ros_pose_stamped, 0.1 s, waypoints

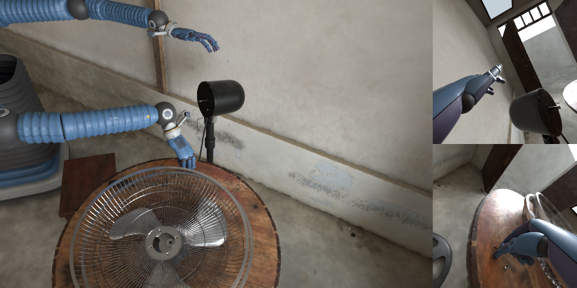R 909 -740 688, 1 0 -100, 38 -93 0, 0, tips 18 38 144, 15 60 143, 6 35 81, -9 31 70. L 1034 -393 938, 25 -64 -72, -71 39 -59, 0, tips 62 -120 84, 33 -128 136, -18 -139 134, -20 -125 135. Camera 765 -1476 1616, 23 65 -73, 96 -29 5
right_pose: {position: {x: 0.9089, y: -0.7401, z: 0.6880}, orientation: {x: -0.981, y: -0.193, z: -0.004, w: 0.001}}
right_gripper: {position: 0.0000}
right_thumb: {thumb_x: 0.0177, thumb_y: 0.0381, thumb_z: 0.1438}
right_index: {index_x: 0.0146, index_y: 0.0597, index_z: 0.1428}
right_middle: {middle_x: 0.0061, middle_y: 0.0349, middle_z: 0.0810}
right_ring: {ring_x: -0.0087, ring_y: 0.0314, ring_z: 0.0705}
left_pose: {position: {x: 1.0339, y: -0.3931, z: 0.9383}, orientation: {x: 0.410, y: -0.833, z: 0.371, w: 0.031}}
left_gripper: {position: 0.0000}
left_thumb: {thumb_x: 0.0619, thumb_y: -0.1200, thumb_z: 0.0837}
left_index: {index_x: 0.0327, index_y: -0.1276, index_z: 0.1364}
left_middle: {middle_x: -0.0180, middle_y: -0.1388, middle_z: 0.1337}
left_ring: {ring_x: -0.0204, ring_y: -0.1246, ring_z: 0.1355}

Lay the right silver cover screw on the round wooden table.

right_pose: {position: {x: 0.9089, y: -0.7397, z: 0.6881}, orientation: {x: -0.981, y: -0.193, z: -0.006, w: 0.000}}
right_thumb: {thumb_x: 0.0167, thumb_y: 0.0301, thumb_z: 0.1438}
right_index: {index_x: 0.0154, index_y: 0.0586, index_z: 0.1423}
right_middle: {middle_x: 0.0061, middle_y: 0.0341, middle_z: 0.0811}
right_ring: {ring_x: -0.0087, ring_y: 0.0311, ring_z: 0.0706}
left_pose: {position: {x: 1.0346, y: -0.3929, z: 0.9379}, orientation: {x: 0.410, y: -0.834, z: 0.368, w: 0.032}}
left_gripper: {position: 0.0003}
left_thumb: {thumb_x: 0.0615, thumb_y: -0.1208, thumb_z: 0.0835}
left_index: {index_x: 0.0331, index_y: -0.1275, index_z: 0.1366}
left_middle: {middle_x: -0.0202, middle_y: -0.1360, middle_z: 0.1346}
left_ring: {ring_x: -0.0185, ring_y: -0.1265, ring_z: 0.1347}
